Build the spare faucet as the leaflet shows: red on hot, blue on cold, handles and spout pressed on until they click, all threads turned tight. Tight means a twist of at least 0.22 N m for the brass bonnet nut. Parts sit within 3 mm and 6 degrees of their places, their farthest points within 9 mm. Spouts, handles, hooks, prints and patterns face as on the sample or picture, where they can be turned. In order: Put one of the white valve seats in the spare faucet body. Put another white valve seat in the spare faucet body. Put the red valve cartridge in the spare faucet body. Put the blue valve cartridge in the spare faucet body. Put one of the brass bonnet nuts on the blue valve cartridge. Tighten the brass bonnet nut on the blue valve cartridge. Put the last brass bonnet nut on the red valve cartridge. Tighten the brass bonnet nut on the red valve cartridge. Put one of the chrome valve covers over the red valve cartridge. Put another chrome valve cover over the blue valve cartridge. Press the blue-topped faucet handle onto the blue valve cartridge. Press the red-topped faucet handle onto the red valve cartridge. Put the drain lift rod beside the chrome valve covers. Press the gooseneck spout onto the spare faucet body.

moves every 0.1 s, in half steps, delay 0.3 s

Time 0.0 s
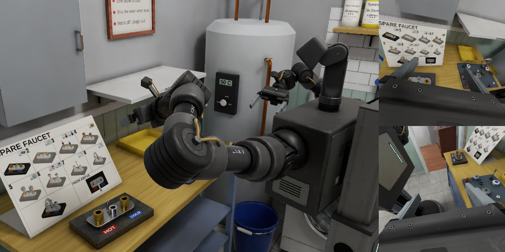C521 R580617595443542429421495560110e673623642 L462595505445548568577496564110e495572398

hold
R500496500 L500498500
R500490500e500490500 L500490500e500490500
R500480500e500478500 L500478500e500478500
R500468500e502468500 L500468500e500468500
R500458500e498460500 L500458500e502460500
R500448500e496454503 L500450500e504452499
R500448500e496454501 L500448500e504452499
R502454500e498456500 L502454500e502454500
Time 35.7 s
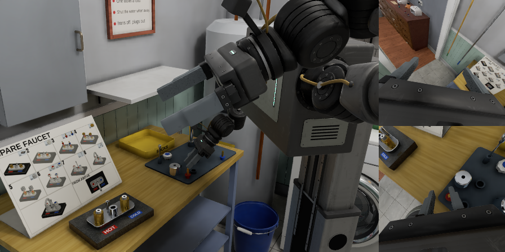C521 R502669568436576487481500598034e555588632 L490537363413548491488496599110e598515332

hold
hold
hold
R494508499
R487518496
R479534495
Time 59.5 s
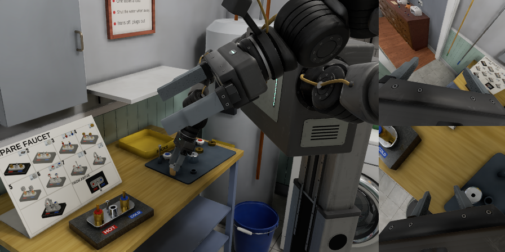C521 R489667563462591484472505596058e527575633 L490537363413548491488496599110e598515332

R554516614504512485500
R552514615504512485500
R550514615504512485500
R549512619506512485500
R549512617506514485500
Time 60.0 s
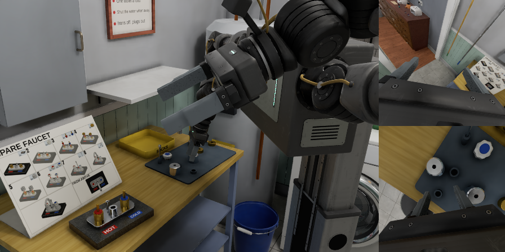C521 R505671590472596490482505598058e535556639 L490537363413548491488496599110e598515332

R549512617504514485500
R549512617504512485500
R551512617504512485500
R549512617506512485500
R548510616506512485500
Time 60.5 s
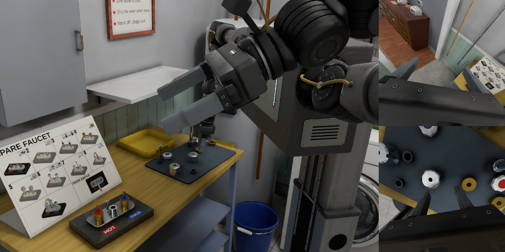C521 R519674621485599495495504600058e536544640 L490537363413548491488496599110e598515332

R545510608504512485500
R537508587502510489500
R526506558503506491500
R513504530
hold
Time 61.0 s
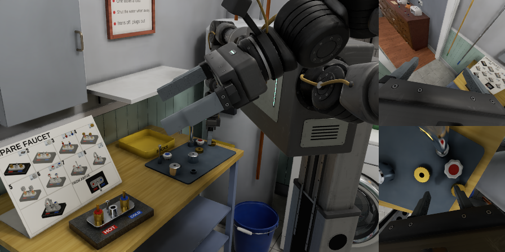C521 R529677647496600499504501600058e536544640 L490537363413548491488496599110e598515332

hold
hold
hold
R500514500
R500528500
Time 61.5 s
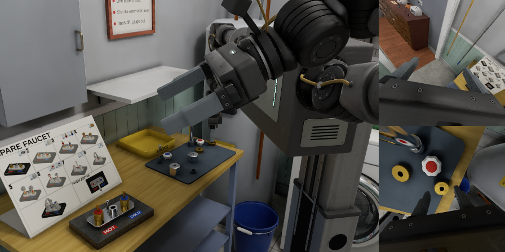C521 R533678655500600500507500600058e537546640 L490537363413548491488496599110e598515332

R502538498
R500536498500502500500
R500522500
hold
R500500500
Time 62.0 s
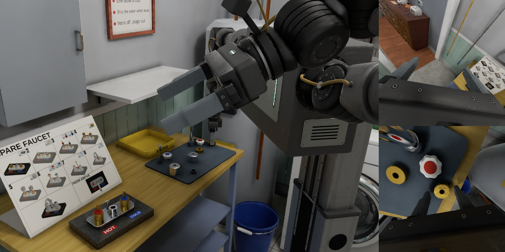C521 R533683655500600500507500600058e537551640 L490537363413548491488496599110e598514332

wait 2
R500500500500500500460
R500500500500500500460
R500500500500500500460
R500500500500500500460
R500500500500500500461
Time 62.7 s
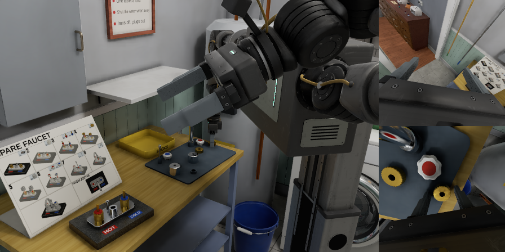C521 R533685655500600500508500600057e537554640 L490537363413548491488496599110e598514332

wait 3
R500482500
R497466496500498500500
R486452478500492500500
R473450452500486500500
R459448428500480500500
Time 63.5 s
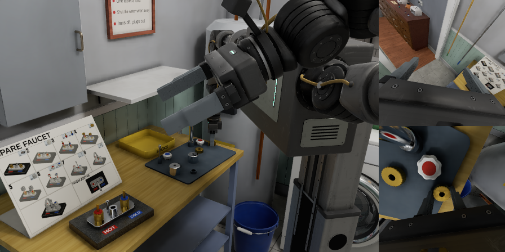C521 R533684655500600500508500600039e537553640 L490537363413548491488496599110e598515332

R451452413500476500500e500456498
R443456402498474500500e506468499
R440460401498474500500
R440466399500472498500
R440470399500472500500
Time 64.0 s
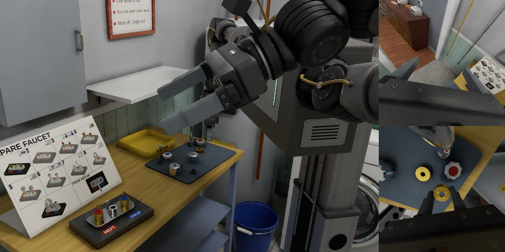C521 R526672642500600501495499600039e536540640 L490537363413548491488496599110e598514332

R440478397500472500500
R439484395498474500500
R437490395500474498500
R439492395500474498500
R439492395500472500500
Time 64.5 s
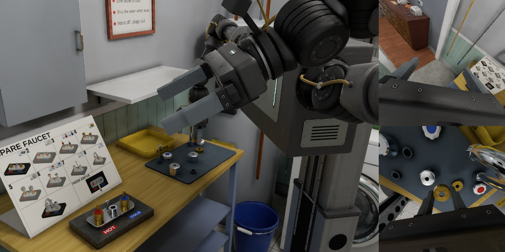C521 R511664617499600500472499596039e535541640 L490537363413548491488496599110e598514332

R438490397500472500500
R438490397500472500500
R439490395502474500500e411590440
R439492395502474500500e395562431
R439492395502472500500e384532425
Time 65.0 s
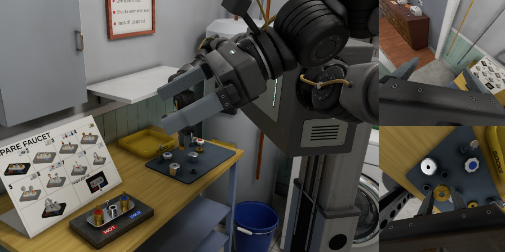C521 R496662591500600500450500587039e527564636 L490537363413548491488496599110e598514332

R439492395500472498500e383510421
R439490395500472500500e386494414
R438488397500472500500e393484411
R440488397500472500500e401478405
R439490395500474500500e404464401
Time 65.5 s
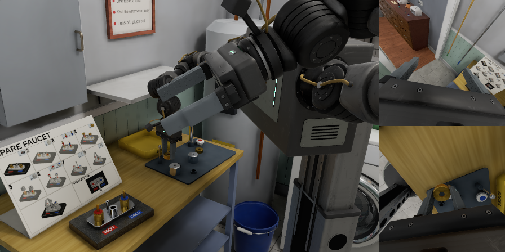C521 R481660565500600500432500573039e502578619 L490537363413548491488496599110e598514332

R439490393500474500500e411458396
R437490395500474500500e421450392
R440492397500472500500e430446388
R440496397500472500500e442454386
R443498402498474500500e457472394
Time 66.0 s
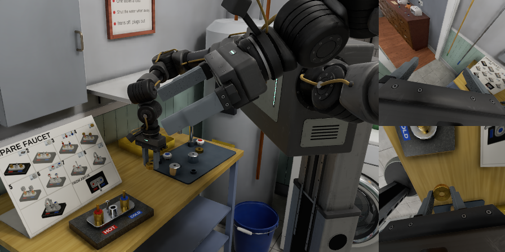C521 R465657540500600500417500555039e477571595 L490537363413548491488496599110e598514332

R454500421498480500500e473488415
R469502449498486502500e487500445
R486500476
R497500492
R500500500500500500500
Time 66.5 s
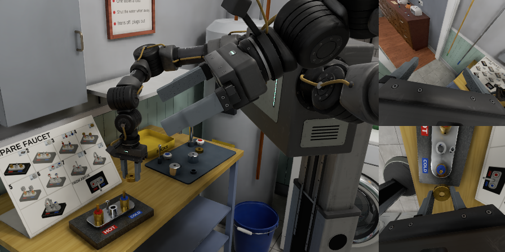C521 R451656516501600500407501536039e464562569 L490538362413548491488496599110e598514332

hold
hold
hold
hold
hold
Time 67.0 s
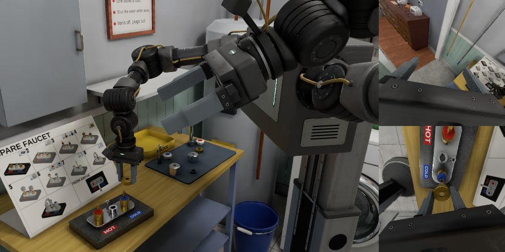C521 R449657513500600500406500533039e463563566 L490537363413548491488496599110e598514332

hold
hold
R494502491
R488506480
R488514476
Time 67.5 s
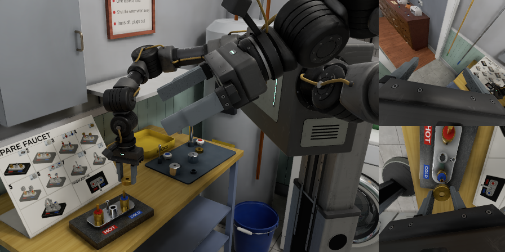C521 R449657513500600500406500533039e463563566 L490537363413548491488496599110e598514332

R491520481
R494520491
R497518496
R500520500
R500522502
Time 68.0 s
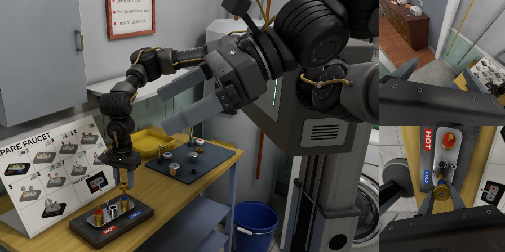C521 R447660508500600500406500533039e463565560 L490538362413548491488496599110e598514332

R500520500
R500520500
R500522500
R500524502
R500522502
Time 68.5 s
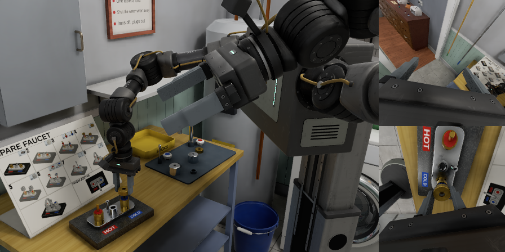C521 R447665508500600500406500533039e463568559 L490537363413548491488496599110e598514332

R500518500
R500516498
R500512500
R500508500
hold
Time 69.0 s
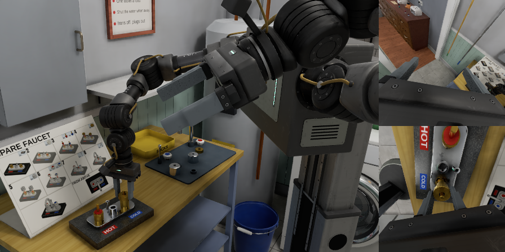C521 R447670509500600500406500533039e464571559 L490537363413548491488496599110e598514332

hold
hold
R500502500500546500500
R500502500500592500500
R500502500500620500500
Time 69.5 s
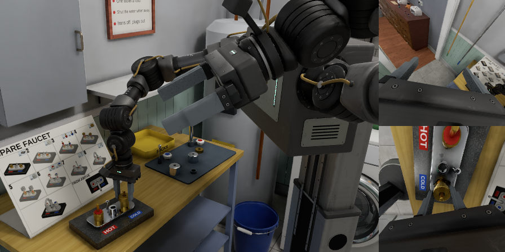C521 R447671508500600500406500533039e464572558 L490537363413548491488496599110e598514332

R500502500500624500500
R500502500498626500500
R500502500500624500500e505512503
R500502500500624500500e500502500
R500502500500624500500e498496500
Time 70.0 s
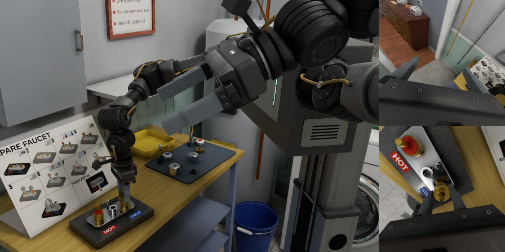C521 R447671509500600500458500591039e466577560 L490537363413548491488496599110e598514332

R500502500500622500500e500502500
R500502500500624502500e500500500
R500502500500624502500e502504500
R500502500500624500500e500498498
R500502500498624500500
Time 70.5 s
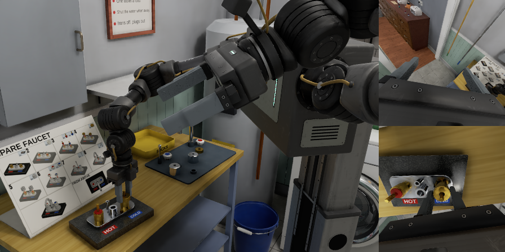C521 R447671509500600500566500575039e466578560 L490537363413548491488496599110e598514332

R500502500498624500500e500502500
R500502500500622500500e497496496
R500502500500622502500e497496496
R500502500500624502500e500502500
R500502500500622502500e502504502
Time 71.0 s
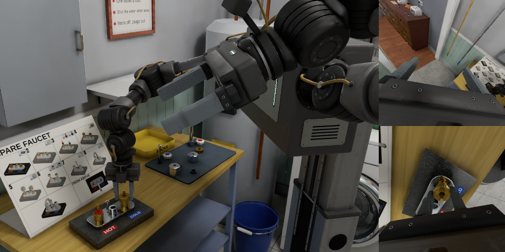C521 R447671509500600500600500491039e466579560 L490537363413548491488496599110e598514332

R500502500500622502500e502504502
R500502500500622502500e502504500
R500502500500624502500
R500502500500616502500
R500502500500578500500
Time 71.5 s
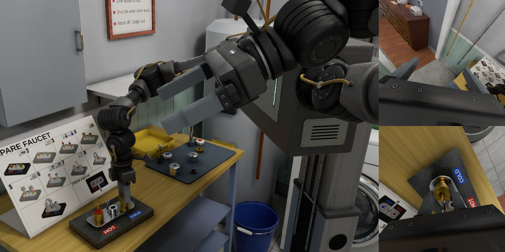C521 R447671509500600500543500410039e466578560 L490537363413548491488496599110e598514332

hold
R500502500500506500500
hold
hold
R500502500500500500510
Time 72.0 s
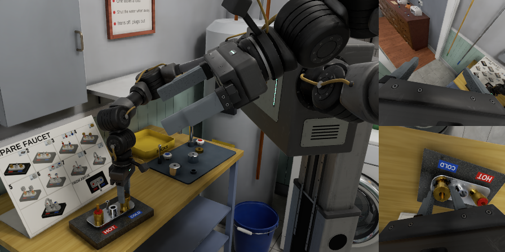C521 R447671509500600500479500402039e468582561 L490537363413548491488496599110e598514332

R500502500500500500508
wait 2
R500500500500476500500e496490499
R500500500500434500500
R500498500500400500500
R500500500500386500500
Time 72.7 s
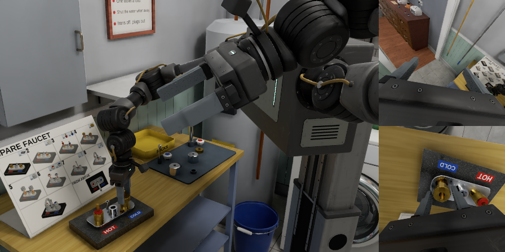C521 R447672508500600500479500402047e468582561 L490537363413548491488496599110e598514332

R500500500500384500500e488472492
R500500500500386500500
R500498500500386500500
R502498500500384500500
R500498500500384500500e490470488
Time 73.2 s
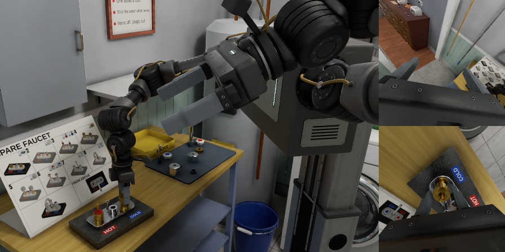C521 R447672508500600500552500415047e466577560 L490537363413548491488496599110e598514332

R500500500500384500500
R498500500500384500500
R500500500500384500500
R500500502500386500500e491468483
R500498502500386500500
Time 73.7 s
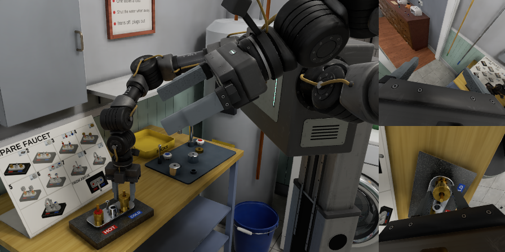C521 R447671508500600500600500496047e463570557 L490537363413548491488496599110e598514332

R500498500500384500500
R500498500500384500500e496486490
R500500500500386500500
R500500500500386500500e500498498
R500500500500384500500
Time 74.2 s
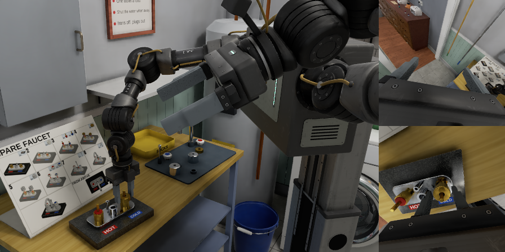C521 R447671508500600500559500581047e461563554 L490537363413548491488496599110e598514332

R500500502500384500500e501502504
R500500500500384500500e500502500
R500500500500386500500e500502502
R500500500500384500500e500502500
R500500500500384500500e500498500
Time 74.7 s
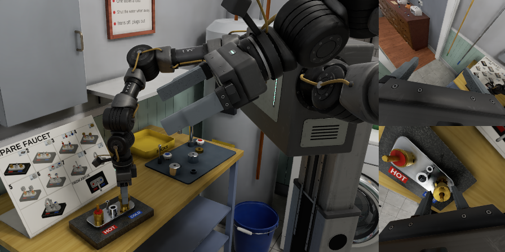C521 R447671509500600500465500594047e461561552 L490537363413548491488496599110e598514332

R500498500500384500500e500500500
R500498500500384500500e500500500
R502500502500408500500e501506504
R500500502500450500500
R500500500500484500500
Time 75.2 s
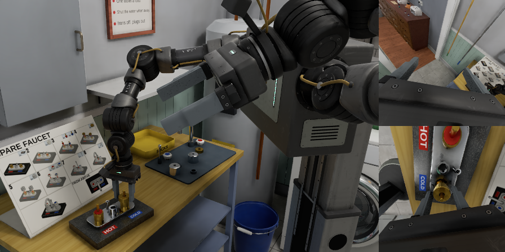C521 R447671508500600500403500523047e461562552 L490537363413548491488496599110e598514332

hold
hold
R500500500500500500483
hold
hold
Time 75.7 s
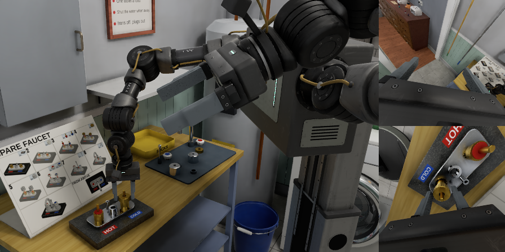C521 R447671508500600500402500482047e461562553 L490537363413548491488496599110e598514332

hold
R500500500500508500500
R500500500500546500500
R500500500500590500500
R500500500500618500500
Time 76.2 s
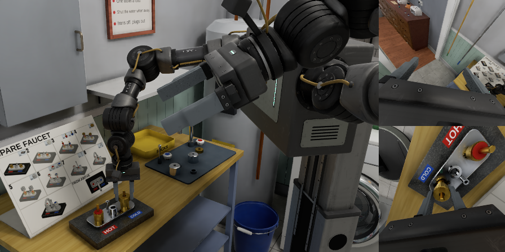C521 R447671508500600500402500482039e461562553 L490537363413548491488496599110e598514332

R500500500498622500500
R500500500498622500500
R500500500500622500500
R502500500500622500500
R502500500500624500500
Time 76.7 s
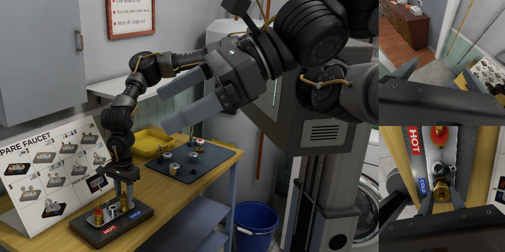C521 R447671508500600500419500559039e463567556 L490537363413548491488496599110e598514332

R502500500500622500500
R502500500500622500500
R502500500500622500500
R502500500500622500500e507516503
R502500500500624500500e502504500
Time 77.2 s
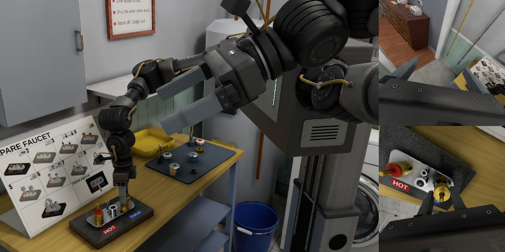C521 R447671509500600500520500598039e465576560 L490537363413548491488496599110e598514332

R502500500500624500500e500500498
R502500500500622500500e500500498
R502500500500622500500e498496498
R500500500500622500500e500500500
R500500500500622500500e500500498
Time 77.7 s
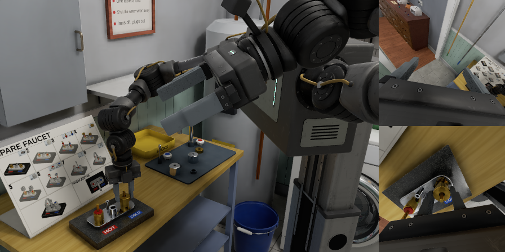C521 R447671509500600500595500532039e466578560 L490537363413548491488496599110e598514332

R500500500500624500500e500500498
R500500500500622500500e500500498
R500500500500624500500e500504498
R500500500500624500500
R500500500500624500500
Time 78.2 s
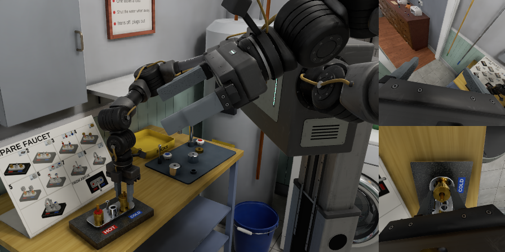C521 R447672509500600500582500443039e466578560 L490537363413548491488496599110e598514332

R500500500500614500500
R500500500500576500500
R500500500500534500500
hold
hold
